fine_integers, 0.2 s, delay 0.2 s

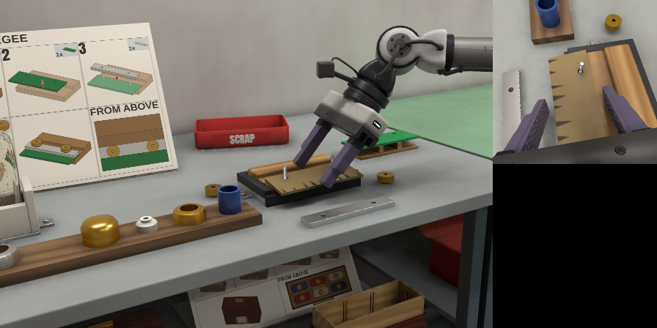R 667 220 846, -5 64 -77, 96 23 13, 68. Base. Camera -120 494 1128, 93 -20 -31, -22 -97 -5
66713,21952,84557,-15560,-20759,-7012,6791,0,0,0

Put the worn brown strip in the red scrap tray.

66685,21902,84339,-15563,-20766,-7004,6791,0,0,0
